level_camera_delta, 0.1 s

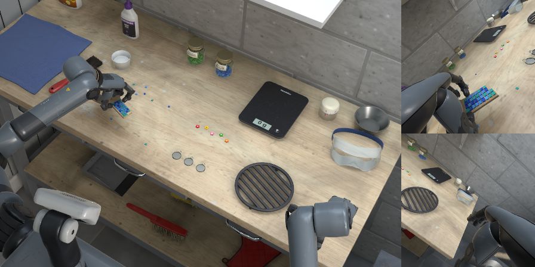R 345 1227 731, 0 100 0, 53 0 85, 96, tips 17 -13 122, 29 106 123, 6 107 125, -18 107 121. L -234 1350 1245, 0 100 -1, -75 0 -66, 20, tips 17 -22 109, 26 -71 110, 6 -45 63, -14 -43 57. Camera 2331, 2 77 64, 100 -2 0

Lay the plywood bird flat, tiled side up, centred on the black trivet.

R500500500500500500500 L547486482501504500485t506474488i498523487m500500500r500500500
